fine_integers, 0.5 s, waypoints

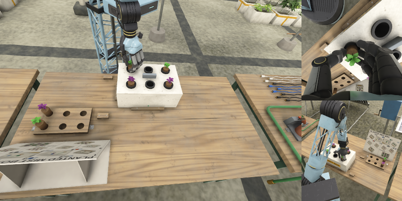R 415 -309 174, 5 1 -100, 100 7 5, 31, tips 0 -27 176, 30 22 178, 0 27 178, -30 22 178. Camera 859 -771 716, -30 51 -81, 77 63 12
41497,-30883,17436,21205,22769,555,3062,0,-2669,17597,3034,2238,17789,0,2723,17846,-3034,2227,17783

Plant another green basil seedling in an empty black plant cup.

41509,-30898,17523,21198,22773,554,3316,0,-2750,17579,3034,2388,17789,0,2821,17848,-3034,2377,17784
